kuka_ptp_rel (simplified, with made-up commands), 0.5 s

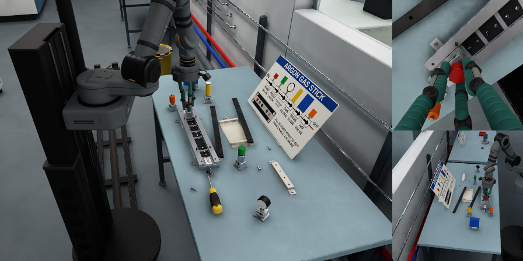R joints 4 -62 31 133 -5 17 -140, 363 229 89, 1 1 -100, 26 -97 0, 26. Torso joints 816. Base. Camera 404 -993 846, -1 81 -59, 100 1 0

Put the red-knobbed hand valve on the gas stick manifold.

PTP_REL {A1 0.02, A2 0.51, A3 1.18, A4 -0.94, A5 0.95, A6 0.13, A7 -1.47}
GRIP(0.3)
